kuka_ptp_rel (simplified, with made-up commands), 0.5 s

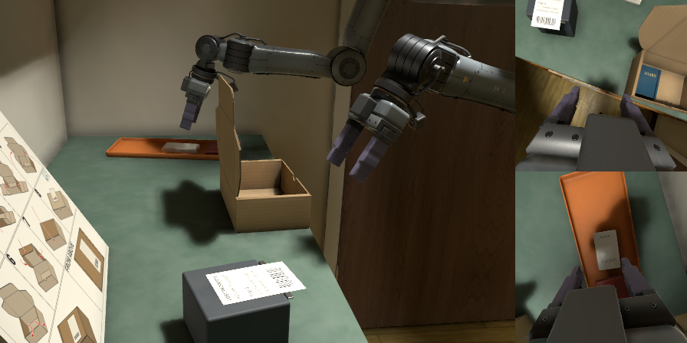R joints 12 3 16 89 26 -83 -15, 525 -434 895, 28 -14 -95, -45 -89 0, 73. L joints -16 -1 -13 127 39 -76 -34, 421 212 961, 53 -3 -85, -7 -100 -1, 77. Torso joints 538. Base. Camera 892 935 1242, -37 -87 -33, -92 38 2

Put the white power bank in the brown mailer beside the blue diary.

R: PTP_REL {A1 3.81, A2 0.88, A3 2.94, A4 -5.62, A5 -1.72, A6 1.58, A7 -0.47}
R: GRIP(69.9)
L: PTP_REL {A1 0.07, A2 0.00, A3 -0.02, A4 -0.05, A5 0.01, A6 -0.01, A7 0.01}
